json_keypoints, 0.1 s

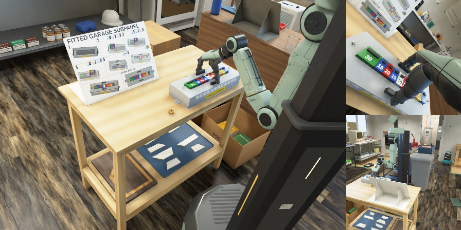R 464 209 90, 10 -12 -99, 81 58 1, 112, tips 19 -9 148, 31 123 150, 8 120 150, -13 51 67. Base. Camera -681 572 797, 75 -14 -64, -9 -99 10
{"arm": {"points": [452.7, 223.0, 208.4, 410.9, 170.4, 89.2, 518.1, 246.8, 90.6], "thumb": [19.3, -9.3, 148.2], "index": [30.6, 122.6, 149.9], "middle": [7.8, 120.4, 150.4], "ring": [-13.5, 51.3, 67.4]}, "base": [0.0, 0.0, 0.000]}

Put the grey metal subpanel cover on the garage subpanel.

{"arm": {"points": [452.9, 223.3, 208.5, 409.1, 169.2, 89.7, 519.3, 247.6, 90.3], "thumb": [13.3, -26.3, 141.2], "index": [33.6, 129.6, 147.9], "middle": [8.8, 135.4, 147.4], "ring": [-13.4, 50.5, 68.0]}}
